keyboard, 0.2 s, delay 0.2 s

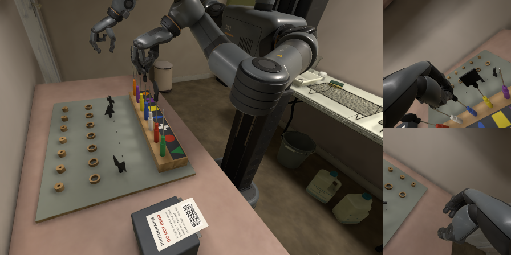R -361 289 907, 0 100 0, -94 0 -33, 35, tips 16 21 123, 26 73 125, 6 72 125, -13 40 66. L -128 246 619, -12 99 -2, 89 11 44, 0, tips 16 -42 122, 24 -54 125, 6 -54 124, -14 -43 56. Base. Camera 1315, 6 60 79, 100 -10 0

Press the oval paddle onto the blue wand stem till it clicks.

R> x1
